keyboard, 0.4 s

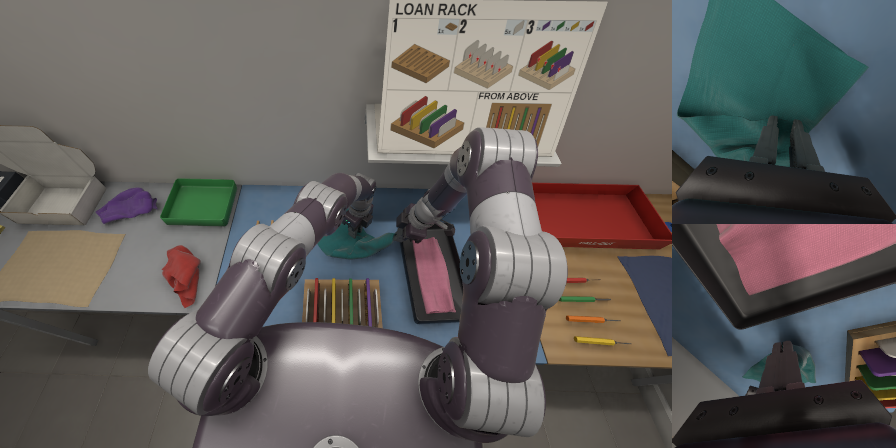R 191 778 454, -24 96 12, -12 9 -99, 2. L 65 860 523, -3 100 -3, 65 4 75, 20. Base. Head 5 57. Camera 1675, 0 84 54, 100 0 0

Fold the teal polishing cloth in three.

R> x2 L> d2 w2 x1
